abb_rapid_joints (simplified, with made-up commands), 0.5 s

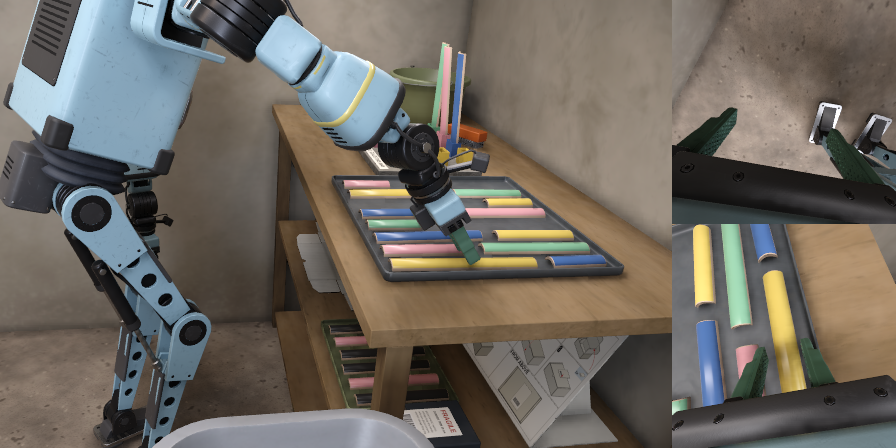R joints 95 113 -110 98 76 -21 24, 286 -726 857, 51 -26 -82, -45 -89 0, 41. L joints 40 28 -115 48 -161 16 -86, 143 322 378, 1 0 -100, 1 -100 0, 110. Torso joints 448. Base. Camera -475 -1332 1287, 58 72 -39, 80 -60 7
T_ROB_R: MoveAbsJ [95.3,112.9,-109.7,97.8,75.9,-21.1,23.5], v10, fine, tool0;
T_ROB_R: g_MoveTo 41.1;
T_ROB_L: MoveAbsJ [39.9,27.7,-115.0,47.9,-161.1,16.5,-85.7], v10, fine, tool0;
T_ROB_L: g_MoveTo 110.0;
Set_torso [448.3];
Set_base [0.0,0.0,0.0];

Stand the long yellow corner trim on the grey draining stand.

T_ROB_R: MoveAbsJ [95.2,109.2,-112.0,94.2,75.2,-18.8,25.1], v50, fine, tool0;
Set_base [0.2,0.2,0.0];
